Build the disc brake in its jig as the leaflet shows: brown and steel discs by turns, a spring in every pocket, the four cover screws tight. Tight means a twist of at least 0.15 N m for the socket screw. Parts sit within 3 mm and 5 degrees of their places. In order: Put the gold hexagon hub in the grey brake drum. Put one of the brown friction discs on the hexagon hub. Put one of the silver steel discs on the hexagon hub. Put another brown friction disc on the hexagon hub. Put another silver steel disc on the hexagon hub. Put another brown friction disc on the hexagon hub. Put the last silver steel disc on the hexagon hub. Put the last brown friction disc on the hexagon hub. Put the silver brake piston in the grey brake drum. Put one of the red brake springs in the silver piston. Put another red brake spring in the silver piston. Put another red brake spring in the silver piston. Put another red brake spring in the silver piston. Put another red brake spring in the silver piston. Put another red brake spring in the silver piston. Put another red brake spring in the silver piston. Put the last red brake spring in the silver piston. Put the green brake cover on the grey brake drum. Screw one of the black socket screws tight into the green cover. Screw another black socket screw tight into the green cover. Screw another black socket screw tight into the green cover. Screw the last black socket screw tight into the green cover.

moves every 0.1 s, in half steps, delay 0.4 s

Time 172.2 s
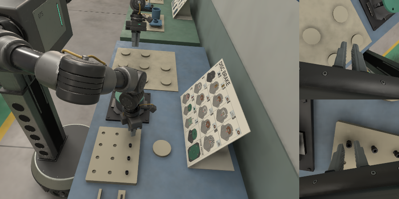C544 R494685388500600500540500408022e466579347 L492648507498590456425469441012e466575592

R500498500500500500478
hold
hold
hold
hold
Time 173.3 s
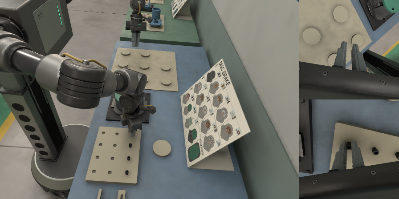C544 R494686388500600500540500408012e466581347 L492648508498590456425469441012e466576592

R503400522500464500500
R505430542499436502500
R506464558499412502500
R510486566499398502500
R510496566502398501500e525482560
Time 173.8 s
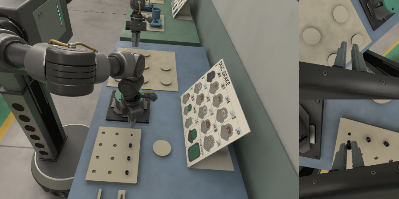C544 R494667389501600500544500410012e463568345 L492648507498590456425469441012e466576592

R508500565502396501500e523482561
R507500566501396498500
R508500565501396498500
R508500565500396500500
R507500563500400500500
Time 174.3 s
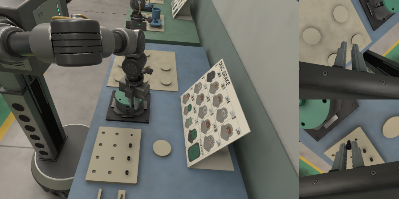C544 R496657402500600499592500462012e466559356 L492648508498590456425469441012e466575592

R506502561500406500500
R506514545500428500500
R504528528500456500500
R500526510501480498500
R502516501e502504507
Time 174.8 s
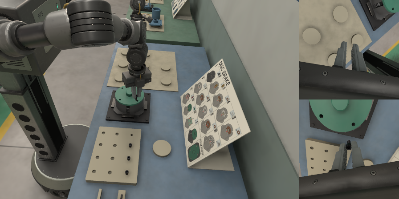C544 R498657418500600500587500549012e471555372 L492648508498590456425470441012e466575592

hold
hold
hold
hold
R500514500
